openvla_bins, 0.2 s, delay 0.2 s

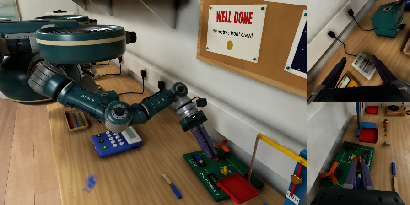R 185 163 736, 46 87 -20, -83 34 -45, 11. L -367 -124 1281, 83 52 19, -31 72 -61, 80. Camera 537, 0 -91 -41

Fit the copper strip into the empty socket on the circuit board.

129 142 119 130 143 133 1 128 128 128 128 128 128 255
